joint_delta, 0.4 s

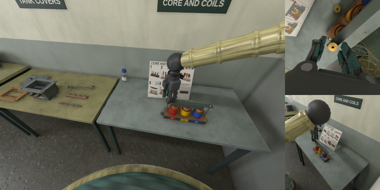R joints 128 29 52 116 -66 -63 -48, 638 -56 165, 1 -1 -100, -89 -46 0, 47. Torso joints 477. Base. Camera 132 15 642, 72 13 -68, 18 -98 0

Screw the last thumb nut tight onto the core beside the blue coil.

R468524541504468468148500 B500500500
